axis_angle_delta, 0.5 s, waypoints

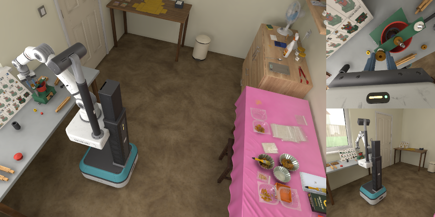R 607 -78 204, -1 0 -100, -53 -85 1, 27. Base. Camera -667 831 1441, 12 -63 -77, -96 -27 7

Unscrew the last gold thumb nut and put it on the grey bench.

position: -1.8 2.1 1.7; rotation: 0.00 0.00 -1.00 44.8; gripper: 0.0
base: 0.0 0.0 0.0
